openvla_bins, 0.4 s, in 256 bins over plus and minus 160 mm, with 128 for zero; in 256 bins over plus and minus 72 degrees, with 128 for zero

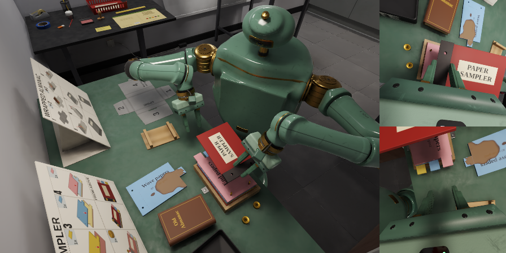R 14 -1 889, 20 89 42, -86 36 -36, 44. L 165 135 723, -46 63 62, -50 -76 40, 31. Base. Camera 773, 0 -68 -74

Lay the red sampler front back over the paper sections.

128 128 128 128 128 128 103 123 149 147 112 136 121 0 128 128 128
